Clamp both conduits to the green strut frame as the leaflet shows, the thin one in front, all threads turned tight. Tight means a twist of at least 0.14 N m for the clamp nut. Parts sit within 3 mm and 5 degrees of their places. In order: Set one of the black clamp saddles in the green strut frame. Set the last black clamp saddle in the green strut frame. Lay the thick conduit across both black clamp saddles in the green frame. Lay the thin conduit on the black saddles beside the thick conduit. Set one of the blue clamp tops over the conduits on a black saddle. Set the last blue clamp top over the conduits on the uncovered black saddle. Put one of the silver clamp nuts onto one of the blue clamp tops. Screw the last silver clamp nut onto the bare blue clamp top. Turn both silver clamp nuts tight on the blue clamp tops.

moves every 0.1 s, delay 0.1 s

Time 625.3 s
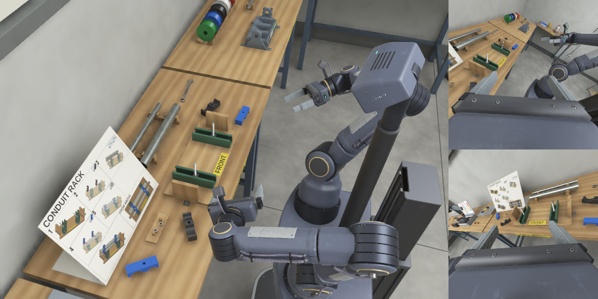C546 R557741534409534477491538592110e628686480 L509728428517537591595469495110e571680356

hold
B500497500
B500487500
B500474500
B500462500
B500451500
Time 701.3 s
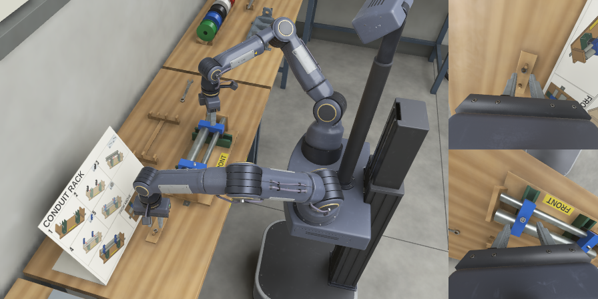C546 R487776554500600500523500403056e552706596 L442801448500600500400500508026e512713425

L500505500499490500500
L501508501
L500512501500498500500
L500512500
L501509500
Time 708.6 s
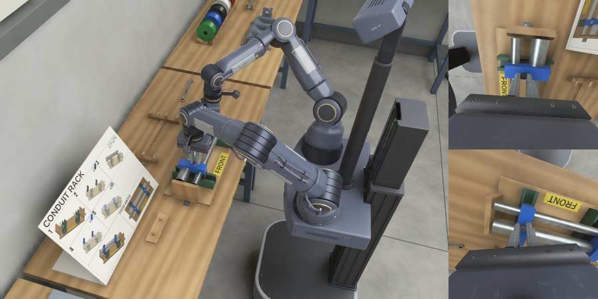C546 R489783554500600500505500400012e552706597 L474783503500600500405500530012e520697445

R501499500500553500500 L503501499500538500500
R501499500500555500500 L503501498500540500500
R501499500500554500500 L503501498500540500500
R501499500500555500500e502489487 L503501498500540500500
R501499500500555500500 L502501498500540500500
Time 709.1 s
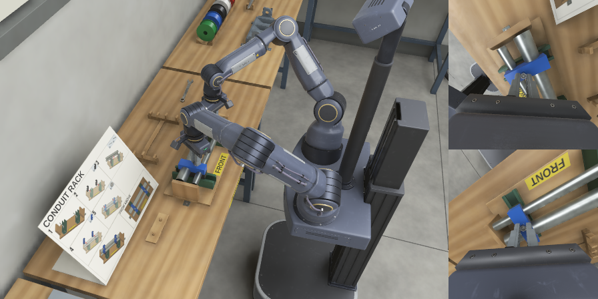C546 R489783554500600500427500432012e553702593 L475783502500600500440500580012e518700441

R501499500500554500500 L502501498500540500500
R500499500500554500500 L502501498500540500500
R500499500500556500500 L501501497500541500500e492511491
R500499500500555500500 L501501498500540500500
R500499500500555500500 L501501498500540500500
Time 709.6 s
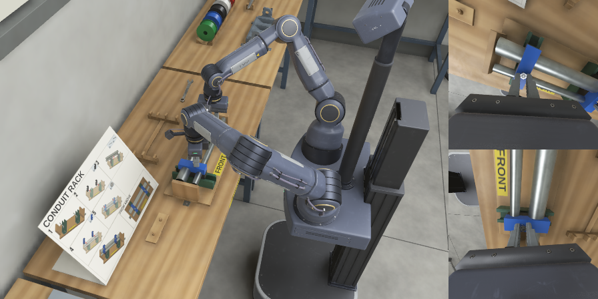C546 R489783554500600500403500523012e555697587 L475783501500600500506500600012e515703437

R500499500500555500500 L501501498499540500500
R500499500500556501500 L500501498499541500500
R500499500500555501500e501492485 L500501498500540500500
R500499500501556500500 L500501498500541500500
R500499500501555500500e499498493 L500501498500540500500
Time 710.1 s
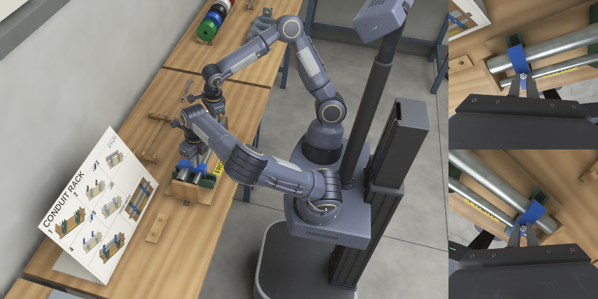C546 R489784554500600499465501594012e556693581 L474783500500600500569500572012e513707434

R500499500500555500500e499502500 L499501498500540499500
R499499500500554501500e499501500 L499501499500540500500
R500499500500556501500e499500499 L499501499500541500500
R500499501500556501500 L499501499499541500500
R500499501500554500500e498501500 L499501500499540500500
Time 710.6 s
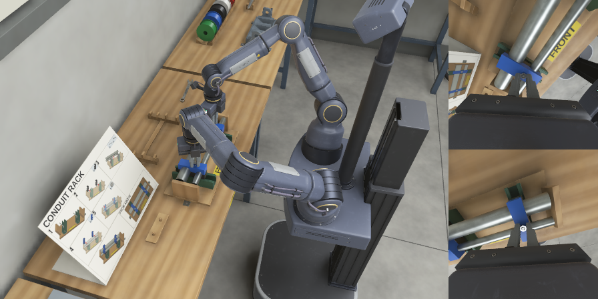C546 R489784554500600500559500581012e556692579 L473783500500600500600500510012e510712431

R500499501501556500500e498502501 L499501500500541500500
R500499501501555500500e498503502 L499501500500540500500
R500499501500554500500e498502501 L499501500500539500500
R500499501500556500500e499500499 L499501501499540500500
R500499501500556500500 L500501501499540500500
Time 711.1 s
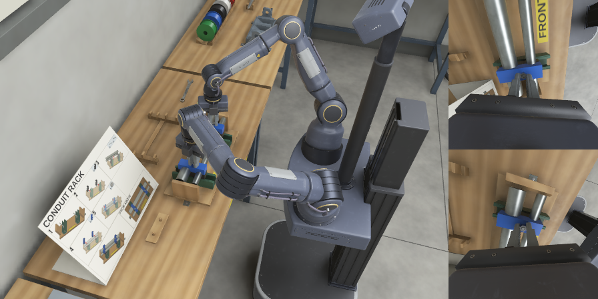C546 R489784554500600500600500497012e556692579 L472783500500600501582501443012e508717430

R500499501501552500500 L500501501500541500500
R500499501501533500500 L500501501500541500500
R501499501500514500500 L500501502500541500500
L501501502500540500500
L501501502500540500500
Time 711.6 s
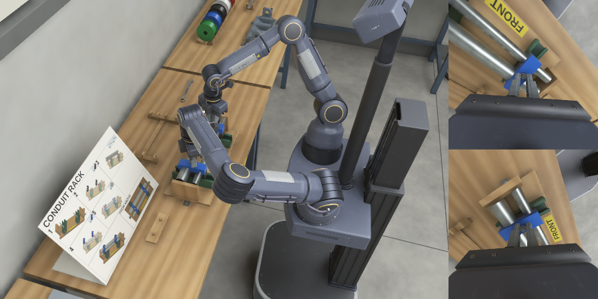C546 R489784554500600500575500434012e556690576 L472783501500600500526500403012e505721430

L501501502499540500500e494513501
L502501502499541500500
L502501502500541500500
L502501501500538500500
L502501501500524500500
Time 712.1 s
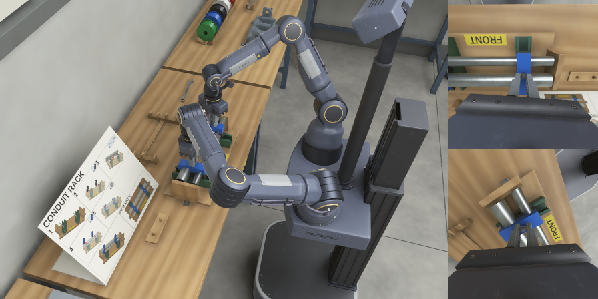C546 R489784554500600500575500433012e556691576 L472783502500600500456500410012e503726430

hold
hold
hold
R501499501501500500510 L501501500500500500510
R501499501501500500509 L501501500500500500509
hold
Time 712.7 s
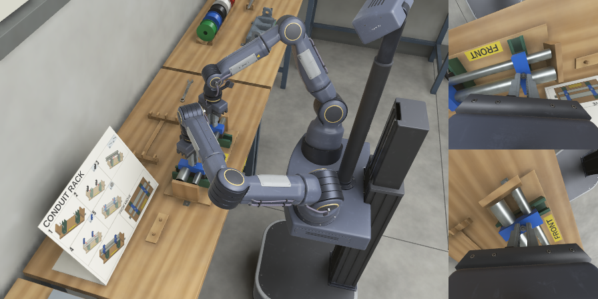C546 R489784554500600500574500433012e556691576 L472783502500600500438500421012e502727430

hold
hold
hold
R501500499500487500500 L501499499500488500500
R501500499500466500500 L501499499500467500500
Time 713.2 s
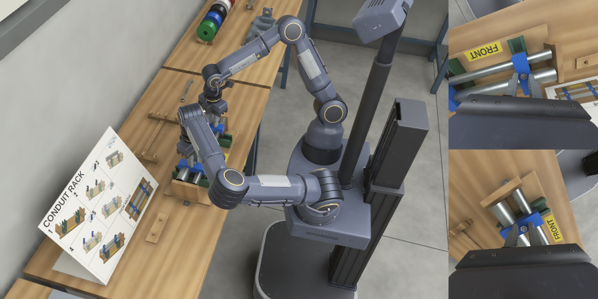C546 R489784554500600500574500433021e556691576 L472784502500600500438500421021e502728430

R501500500500450500500 L502499500500451500500
R501499500500444500500 L502499500500444500500e503491502
R501499500500444500500 L502500500500443500500
R501500500500444500500 L501500500500444500500
R501500500500443500500 L502499500500443500500
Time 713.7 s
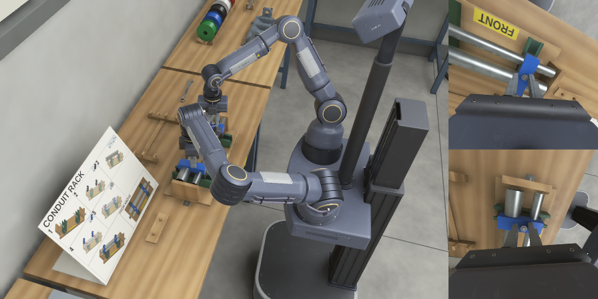C546 R489783554500600500600500507021e556693581 L472784502500600500513500401021e504723431

R501500500500444500500 L502499500500444500500
R501499500500443500500 L502499500500443501500
R501499500500443500500 L501499500500443501500
R501499500499443500500 L501499500501443500500e505491503
R501500500500444500500 L501499500501444500500
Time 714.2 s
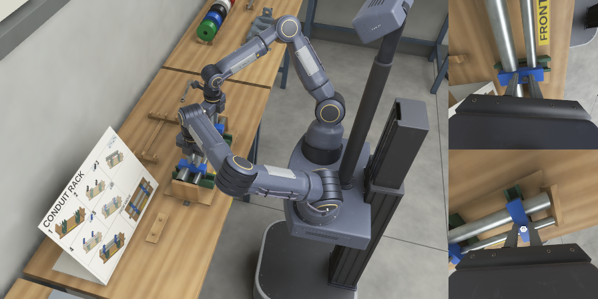C546 R489784554500600500546500589021e554697587 L473784502500600500591500459021e507716432

R501500500500443500500 L501499500500443500500
R501499500500443500500 L502499500500443500500
R501499500500444500500 L502500499500444500500
R501500500500444500500 L502499499500444501500
R502500500500444500500 L501499499500443500500
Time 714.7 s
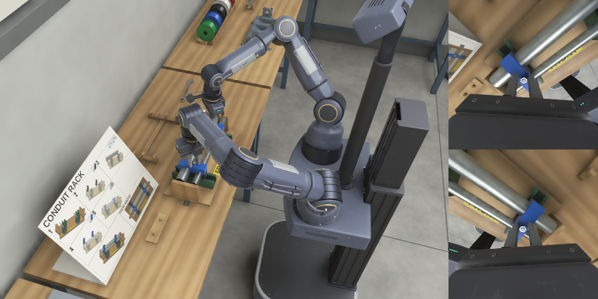C546 R489784554500600500450500587021e553702593 L473784502500600500584500554021e511710435

R501500500500443500500 L501499500500443500500
R501499500500443500500 L501500500500443500500
R501499500500443500500 L502499499500443500500e505491506
R501499500500444500500 L502499499500444500500
R501499499500444500500 L502499499500444500500
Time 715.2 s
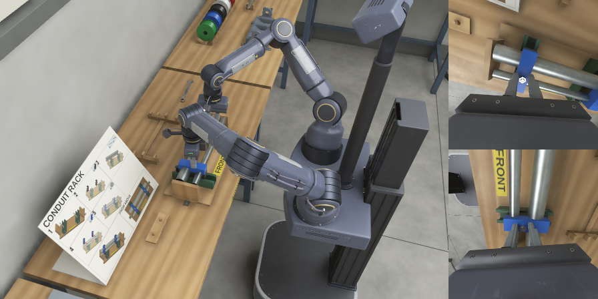C546 R489784554500600500400500504021e552708598 L473784502500600500498500600021e515704438

R501500500500443500500 L501499500500443500500
R501499500500444500500 L501499499500444500500
R501500500500444500500 L501499499500444500500
R500499499500444500500 L502499499500444500500
R501500499500455500500 L502500500500455500500
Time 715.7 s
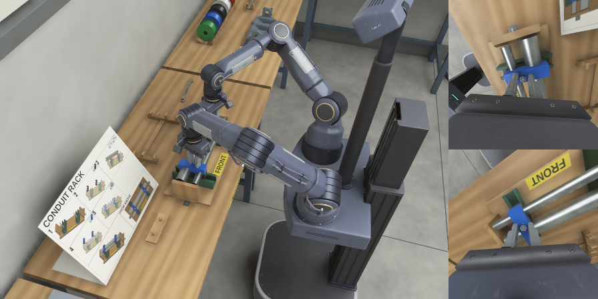C546 R489784554500600500443500418021e550714603 L473784501500600500415500552021e518699442

R501499499500477500500 L501500500500477500500
hold
hold
L501499499
hold
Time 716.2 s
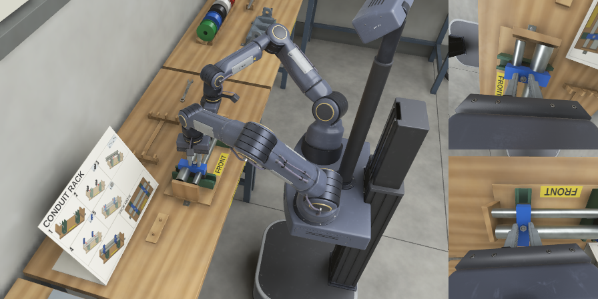C546 R489784554500600500480500402021e549717604 L473784501500600500401500514021e520697444

R501499500500500500488 L501499499500500500488
hold
L501499500
hold
hold
R501500500500500500495
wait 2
R501500500500504500504 L501499500500504500490
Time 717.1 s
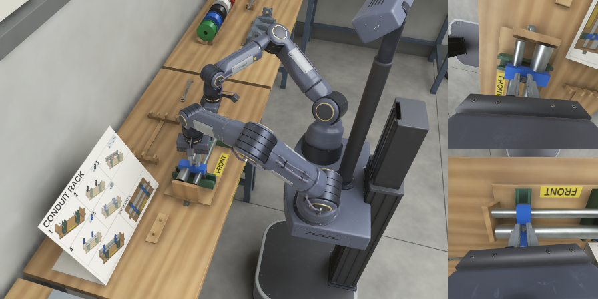C546 R489784554500600500480500402012e549717604 L473784501500600500401500514014e520697444

R501500500500522500500 L501500500500522500500
R501500500500542500500 L501500500500542500500
R501500500500553500500 L501500500500554500500
R501500500500555500500 L501500500500556501500
R501500500500555500500e502491493 L501500500500556500500
